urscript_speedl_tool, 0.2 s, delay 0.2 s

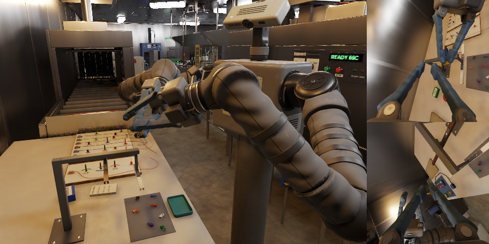R -118 208 612, -24 51 -83, 29 85 44, 9. L -118 162 560, -84 37 40, 49 83 26, 18. Camera 501, 0 29 96, 100 1 0

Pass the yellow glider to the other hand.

speedl(in_tool([0.058, -0.068, -0.034, 0.18, -0.20, 0.30]), a=5) # right
rq_move(239) # right
speedl(in_tool([-0.001, 0.000, 0.064, 0.00, 0.00, 0.00]), a=5) # left
rq_move(219) # left
